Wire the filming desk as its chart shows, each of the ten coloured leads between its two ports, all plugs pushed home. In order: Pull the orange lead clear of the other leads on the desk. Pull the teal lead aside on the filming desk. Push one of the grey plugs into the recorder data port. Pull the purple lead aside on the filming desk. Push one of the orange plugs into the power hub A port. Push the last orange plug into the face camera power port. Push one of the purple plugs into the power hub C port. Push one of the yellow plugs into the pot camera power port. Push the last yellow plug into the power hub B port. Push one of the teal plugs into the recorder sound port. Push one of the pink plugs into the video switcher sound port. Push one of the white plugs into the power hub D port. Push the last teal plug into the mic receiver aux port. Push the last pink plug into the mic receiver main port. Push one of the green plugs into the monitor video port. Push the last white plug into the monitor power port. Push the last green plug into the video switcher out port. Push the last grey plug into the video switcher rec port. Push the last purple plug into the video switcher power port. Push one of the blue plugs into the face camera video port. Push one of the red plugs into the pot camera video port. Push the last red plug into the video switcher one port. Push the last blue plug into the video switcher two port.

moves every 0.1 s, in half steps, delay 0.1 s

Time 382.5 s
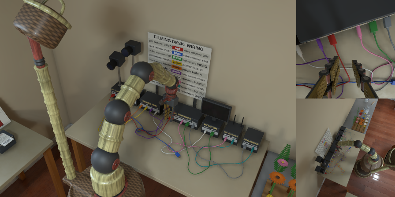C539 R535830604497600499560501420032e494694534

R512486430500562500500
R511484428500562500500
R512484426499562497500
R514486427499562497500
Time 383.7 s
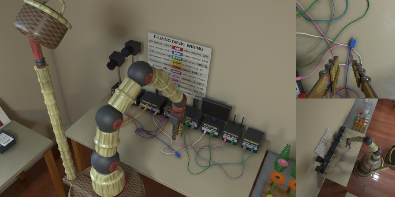C539 R543823558500600502429501430032e493677506

R506520464498532499500
R501524484498516499500
R500516494
hold
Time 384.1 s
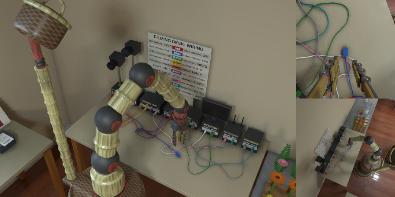C539 R544828551500600500416500446032e495679506

hold
R497496497
hold
R498498499
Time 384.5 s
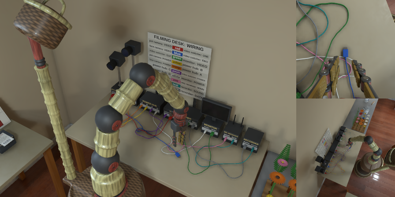C539 R544828551500600500416500446032e495679506

R497500501
R496500501
hold
hold
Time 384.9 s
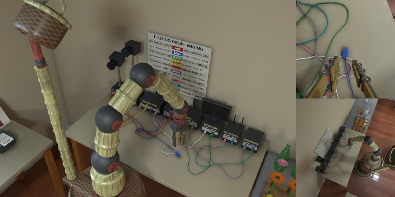C539 R544829552500600500416500446032e495679506

hold
R505516491502502501491
R509536484504502501500
R513552479506502502500
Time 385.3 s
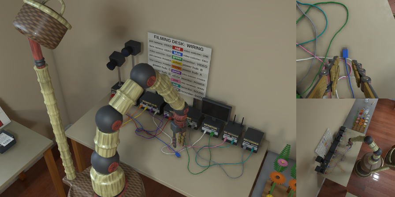C539 R545833550500600501416500446032e497681507

R513558479506502502500
R508558484
R503550492
R499538497
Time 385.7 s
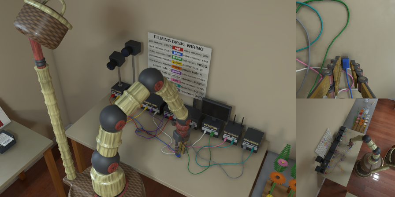C539 R547846547498600504415500447023e505689509

R496524501
R491508508
R487498515
R486496518
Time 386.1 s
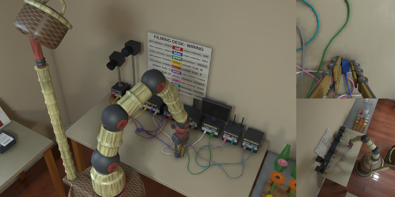C539 R546849549499600504415501447023e505691512

R488498517
R492498510
hold
hold
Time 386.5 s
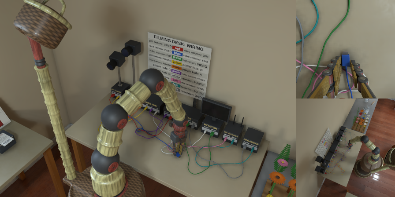C539 R544849552499600504415501447023e504691513

hold
hold
hold
R499498497498502499477
hold
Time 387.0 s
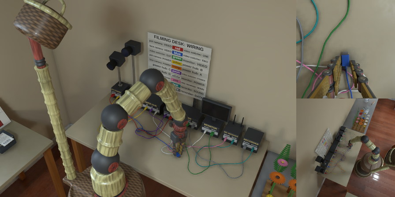C539 R544849552499600503415501447023e505691513

hold
hold
hold
hold
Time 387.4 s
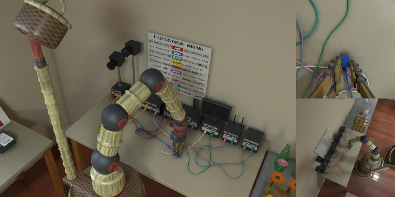C539 R544849552499600503415501448020e505691513

hold
hold
R498472499
R497446501500498500500
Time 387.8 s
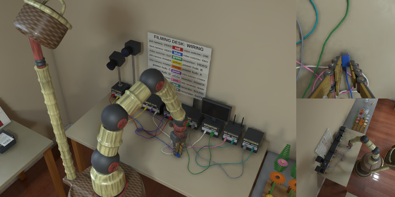C539 R544849551499600503415500448019e504690512

R497418508500490500500
R496410518500478500500
R495426540500458500500
R495456559498440499500
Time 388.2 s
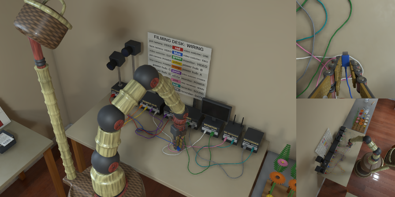C539 R544832554499600503422502438019e496681508

R495482566498432499500
R495494566500432500500
R494496563500432500500
R492496563502432501500
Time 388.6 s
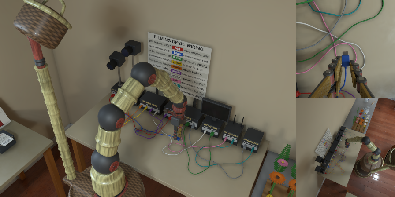C539 R543829567499600501456500410019e496683514

R493498561503432499500
R494500563503432499500
R494504563501432498500
R494506563501432498500
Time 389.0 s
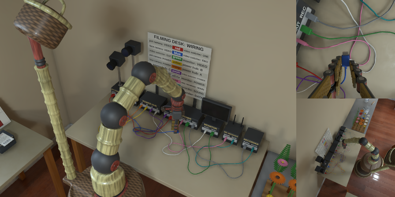C539 R542829583499600500513500401019e496689524

R494508563503432499500
R494508563502432501500
R496512564502432501500
R500516565503436499500
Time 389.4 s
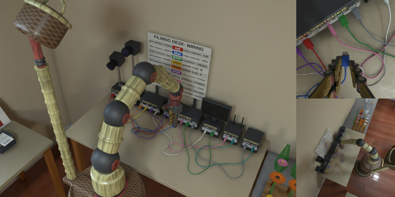C539 R541832598500600500561500421019e496696533

R507524563503448499500
R512532559503464499500
R517530545503480499500
R516524528
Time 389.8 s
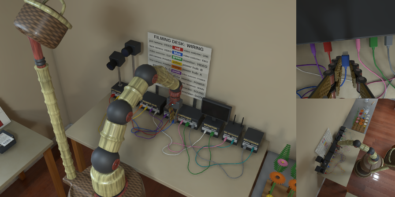C539 R543838612500600500585500447019e499706542

R509510511
R502500501502500501500
hold
hold
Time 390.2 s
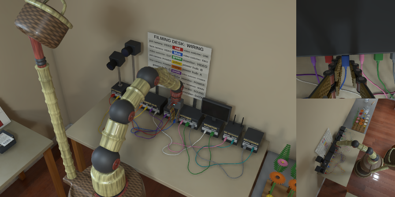C539 R544841615500600501586500448019e500708543

hold
hold
R503496497
R504494495
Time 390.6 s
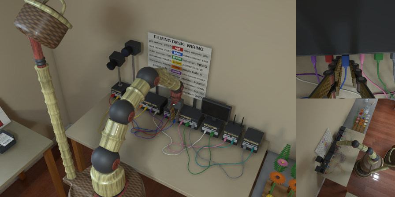C539 R544841615500600501586500448019e500708543

hold
hold
hold
R501498503
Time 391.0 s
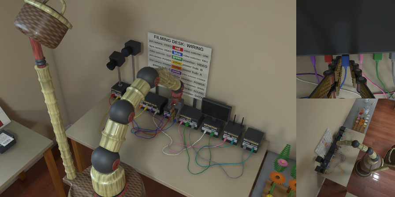C539 R545841615500600501585500448019e500708543

R503496505501498498500
R503496505
R503496505
R506496508
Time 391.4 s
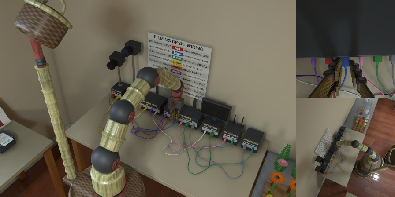C539 R545841616501600500586499449019e500709544

R509496511
R510498514
R511498516
Re510512516
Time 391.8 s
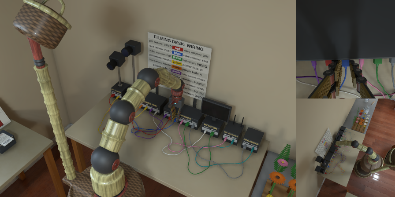C539 R546841618500600500586500449019e501711545

hold
R502496501
R500496494
R498496493
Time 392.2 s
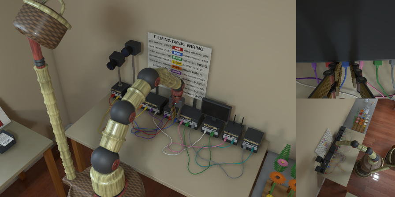C539 R546841618501600500586500449019e501710545

hold
hold
hold
R499496496
R501496498499500502513
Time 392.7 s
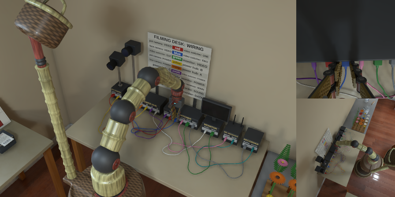C539 R546841618501600501586500449019e501709545

hold
hold
hold
hold
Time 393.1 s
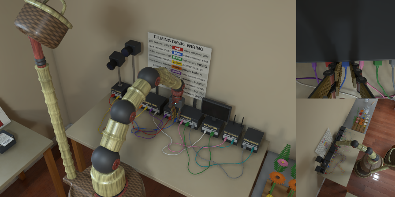C539 R546841618500600501586500449019e501710545

hold
hold
hold
R499494496
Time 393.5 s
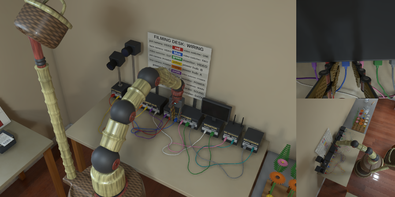C539 R546841618500600501586500449032e501710545

R494480487
R494464475
R509458453503500499500
R532464435503500499495
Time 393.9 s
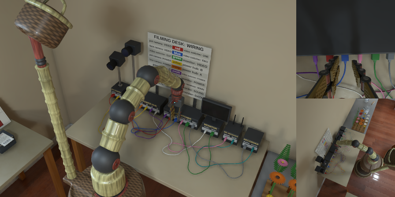C539 R545836615501600501586500449032e500706543

R564476433
R591488442501500498500
R600494445503500499500
R600492445
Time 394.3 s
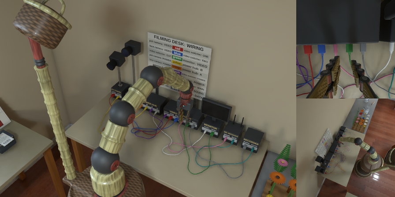C539 R563832599501600503586500449027e508701532

R600488445503500497500
R598490444
R597490443501500496500
R597490443503502497500
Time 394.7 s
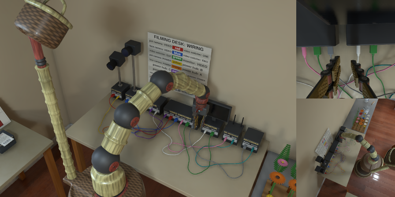C539 R585831587503600505586500449027e518703525

R598490446503502497500
R598492446501500496500
R598490446501500496500
R596492445503500497500
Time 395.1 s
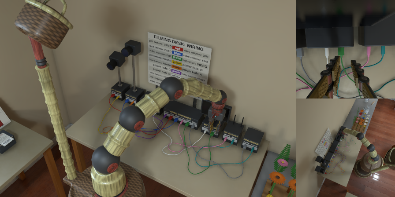C539 R608829575504600507586500449027e529709518

R594490445503500497500
R596490445504500495500
R596490445
R593492447503502497500
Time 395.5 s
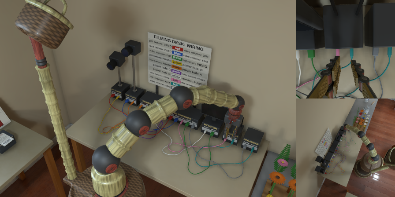C539 R629828562505599509586500449027e540717511

R585500452
R573510459501500496500
R545522473
R519524487
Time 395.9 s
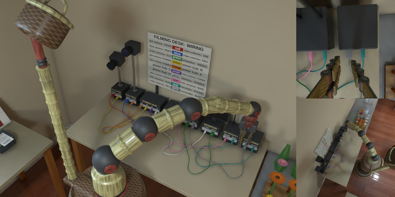C539 R645831553506599511586500448027e548729507

R501514496
hold
hold
hold
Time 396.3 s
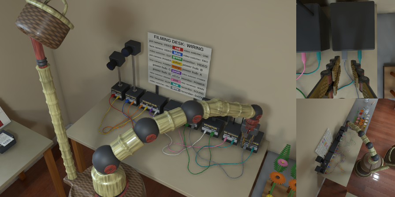C539 R646833553507599510586499448027e549731507

hold
hold
R494496500
R491494501
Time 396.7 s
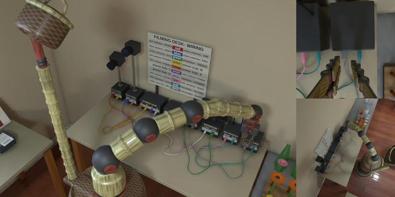C539 R646833553507599510586499448027e549730507

hold
hold
hold
hold
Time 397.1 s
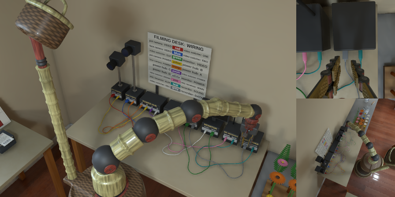C539 R646833553507599510586499448027e549730507

R499510504
R501522509
R501528509
R504522508
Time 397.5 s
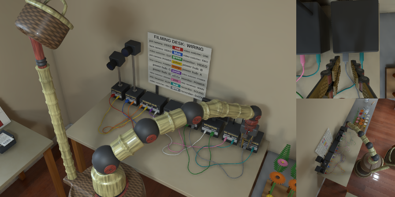C539 R647838555507599510586500448027e550735508

R501518504
R497514501
R496506499
hold
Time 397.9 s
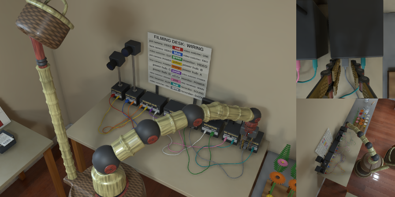C539 R647842556507599510586499448027e551738509

hold
R496496499503500499473
hold
R496494499500500500500
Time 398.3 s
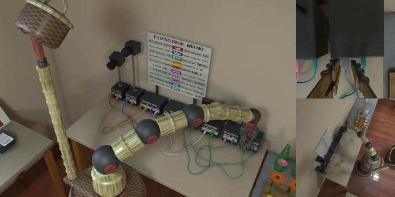C539 R647842555507599511586500448027e550738508

hold
hold
hold
hold
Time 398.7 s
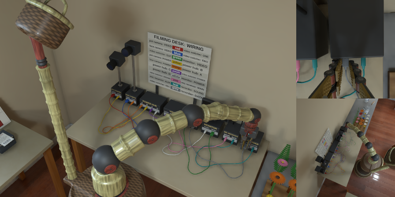C539 R647842556507599511586500448016e551738509

hold
hold
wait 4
R494494498
hold
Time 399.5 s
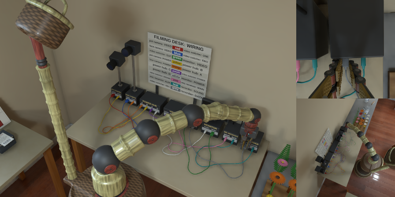C539 R647842556507599511586500448016e550738509

hold
R497494501
R499494504
R502494507
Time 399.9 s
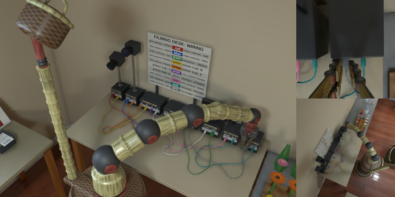C539 R647842556507599511585500448016e551739509

R503494509
hold
hold
R497496501
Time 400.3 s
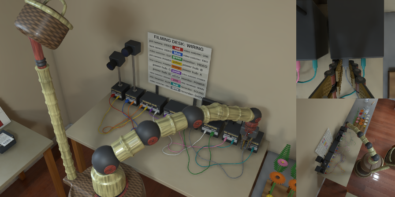C539 R647842556506599510586500448016e551741509

R496496494
R494494494
R494494494500502500500
R493494496
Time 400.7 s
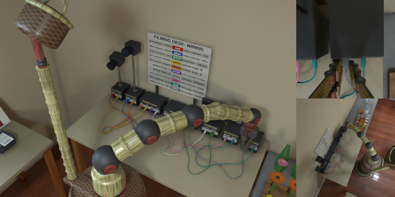C539 R647842556507599511586500448016e551738509

hold
hold
R490494491
R489494484
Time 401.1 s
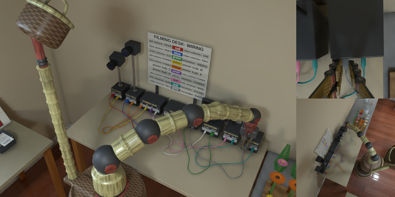C539 R647842556507599511585500447016e550737508

R485494480
R486494479
R491494489
hold
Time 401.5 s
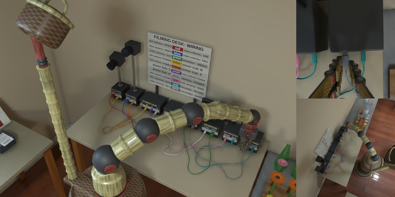C539 R645841552507599511585500447016e550734507

hold
hold
hold
hold
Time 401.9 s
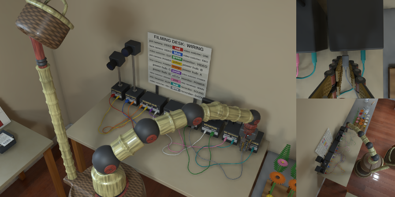C539 R645842553507599511585500447016e550734507

hold
R497494497
hold
hold
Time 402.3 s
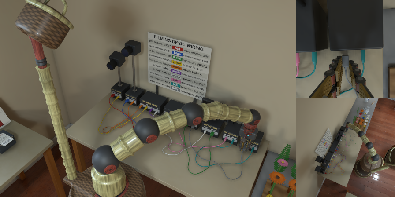C539 R645842552507599511585500447016e550734507

hold
R497496503500498500500
R500496506
R500496506498498499500
R500494506
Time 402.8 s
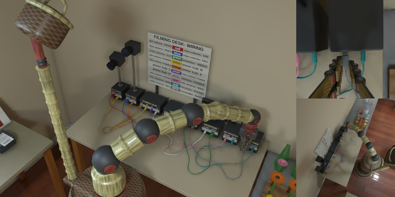C539 R646842553507599510586500448016e550736508

R502494507
R502494507
R500494506
hold
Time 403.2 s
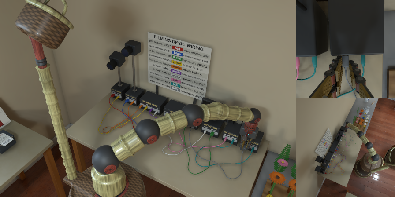C539 R646842554506599509586499449016e551738509

hold
hold
hold
R500494506
R503494509
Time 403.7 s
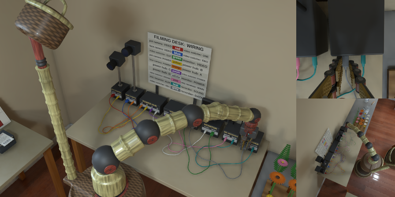C539 R646842554506599509586499449016e551738509

R503494509
R503494509503500499500
R503494509
hold
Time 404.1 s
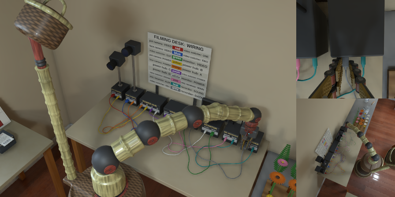C539 R647842555505599509586500449016e551741509

R501494504
R497494501
R498494499
hold
